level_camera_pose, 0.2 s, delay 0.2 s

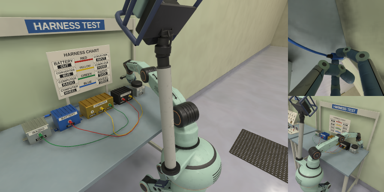R -114 592 1418, 5 86 50, 10 -50 86, 20, tips 0 28 101, 15 0 142, -9 3 142. Base. Camera 638, 1 46 89, 100 -2 0
R472648604505586550510450586020t500500500i500500500m500500500 B500500500

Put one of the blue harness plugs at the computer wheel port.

R486645610507586550513450585005t500500501i481501492m521495486
